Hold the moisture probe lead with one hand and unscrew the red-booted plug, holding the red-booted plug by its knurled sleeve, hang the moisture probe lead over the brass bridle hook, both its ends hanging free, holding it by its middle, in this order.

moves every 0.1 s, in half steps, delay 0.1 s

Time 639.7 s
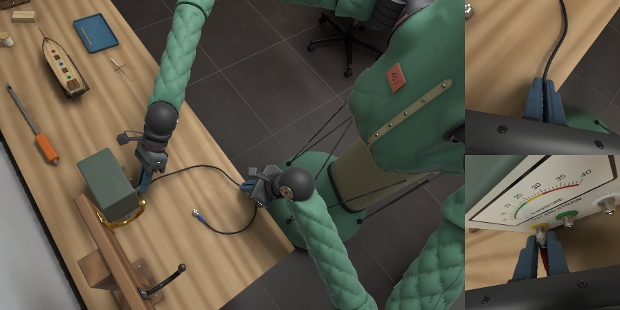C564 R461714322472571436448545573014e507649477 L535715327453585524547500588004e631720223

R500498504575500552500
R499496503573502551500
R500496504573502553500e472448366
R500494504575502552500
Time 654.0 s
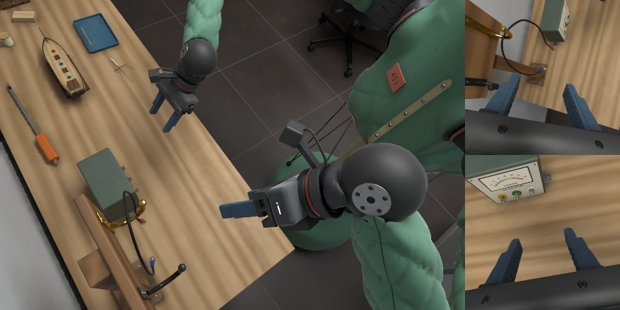C564 R472684361453582466441500581059e517621503 L517615284438578510571550550060e607642192

hold
hold
hold
hold
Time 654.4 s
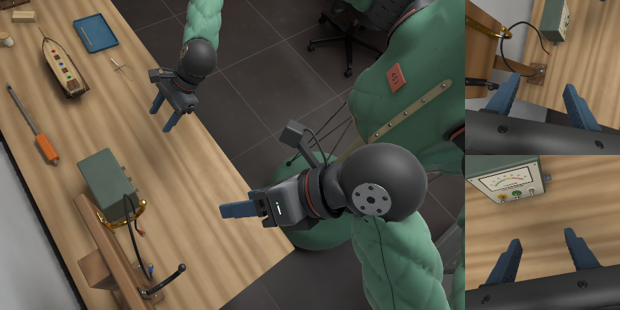C564 R472684361453582466441500581059e517621503 L517615284438578510571550550060e607642192

hold
hold
hold
hold
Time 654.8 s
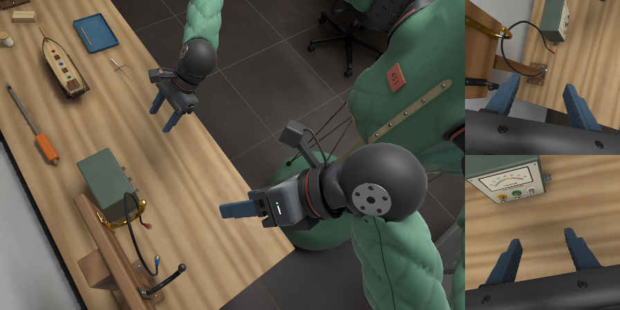C564 R472684361453582466441500581059e517621503 L517615284438578510571550550060e607642192

hold
hold
hold
hold
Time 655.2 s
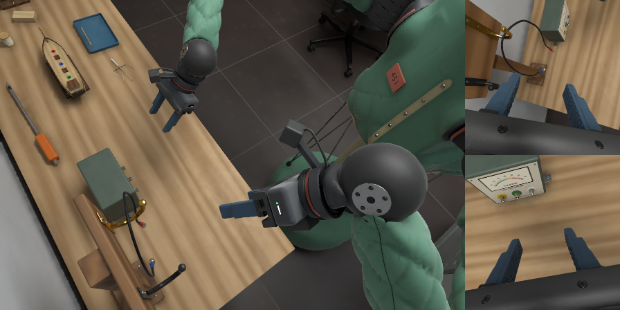C564 R472684361453582466441500581059e517621503 L517615284438578510571550550060e607642192

hold
hold
hold
hold
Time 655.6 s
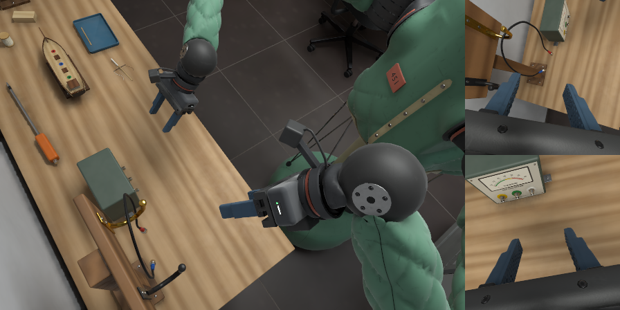C564 R472684361453582466441500581059e517621503 L517615284438578510571550550060e607642192

hold
hold
hold
hold
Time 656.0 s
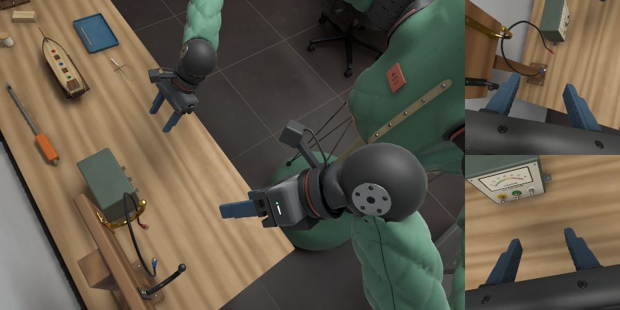C564 R472684361453582466441500581059e517621503 L517615284438578510571550550060e607642192

hold
hold
hold
hold
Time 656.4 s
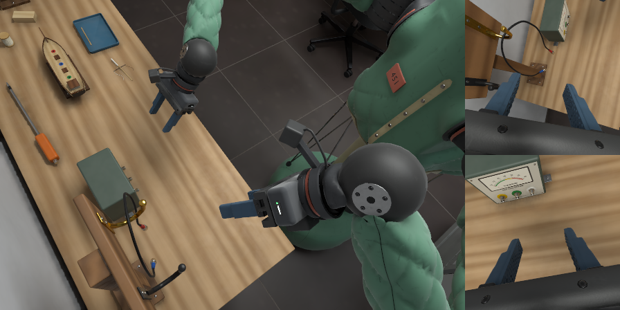C564 R472684361453582466441500581059e517621503 L517615284438578510571550550060e607642192

hold
hold
hold
hold
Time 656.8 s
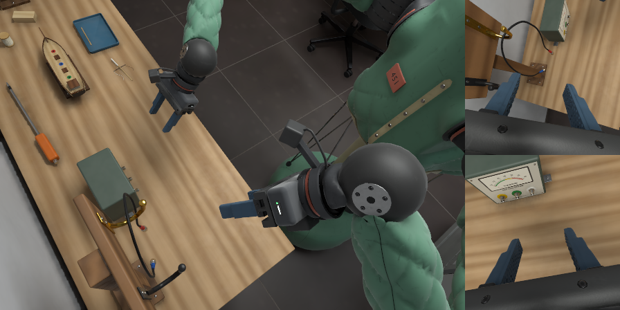C564 R472684361453582466441500581059e517621503 L517615284438578510571550550060e607642192

hold
hold
hold
hold
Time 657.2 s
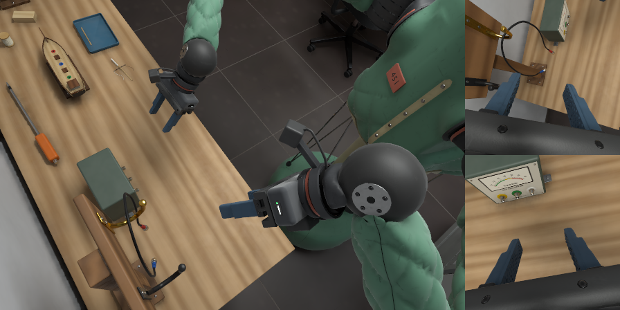C564 R472684361453582466441500581059e517621503 L517615284438578510571550550060e607642192

hold
hold
hold
hold
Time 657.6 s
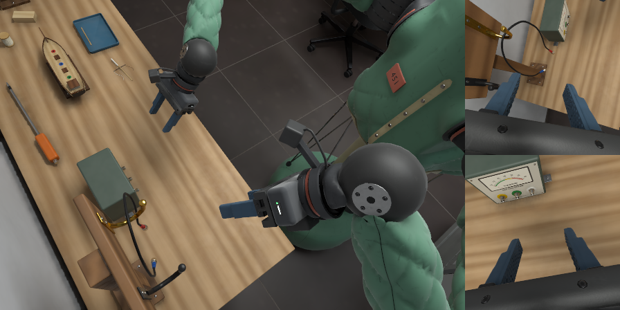C564 R472684361453582466441500581059e517621503 L517615284438578510571550550060e607642192

hold
hold
hold
hold
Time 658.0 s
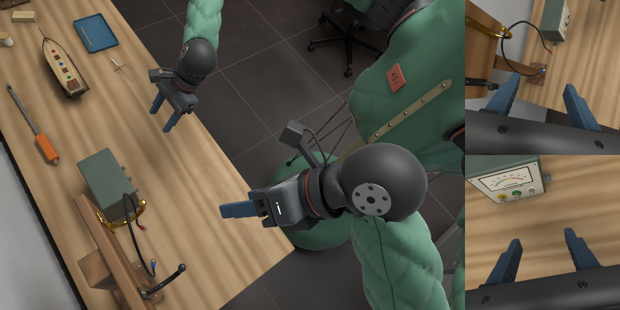C564 R472684361453582466441500581059e517621503 L517615284438578510571550550060e607642192

hold
hold
hold
hold
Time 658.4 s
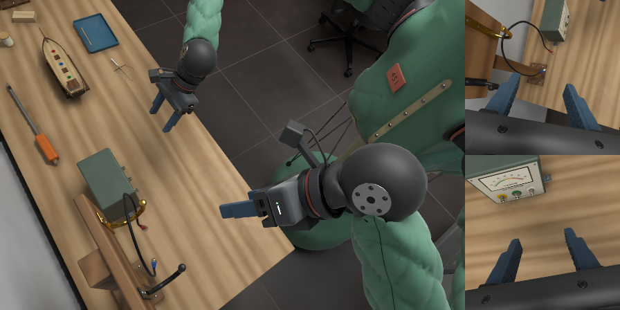C564 R472684361453582466441500581059e517621503 L517615284438578510571550550060e607642192

hold
hold
hold
hold
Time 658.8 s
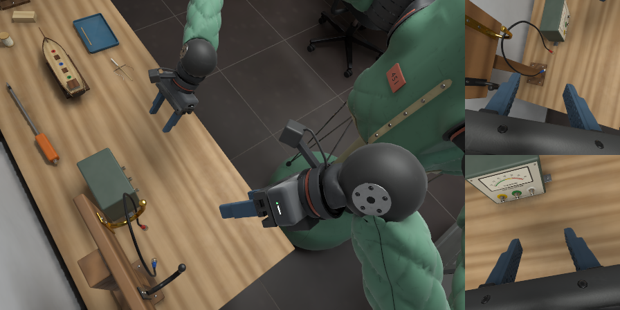C564 R472684361453582466441500581059e517621503 L517615284438578510571550550060e607642192

done
